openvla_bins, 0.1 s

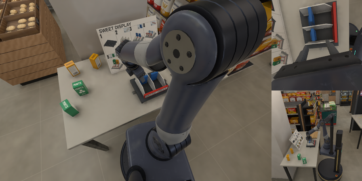R 21 -83 654, 27 34 90, 55 71 -43, 62. Base. Head -9 58. Camera 1505, 0 -52 -85

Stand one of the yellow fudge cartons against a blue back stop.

109 118 133 128 123 121 144 128 128 128 128 128
